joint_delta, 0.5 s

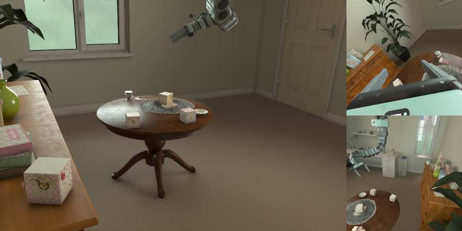R joints 41 11 26 15 -77 31 -60, 533 -405 1026, 80 33 -50, 22 -94 -28, 110. Torso joints 475. Base. Camera -235 1564 1233, 34 -88 -33, -93 -36 3

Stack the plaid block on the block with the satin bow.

R508500494501491500499500 T442 B500500500
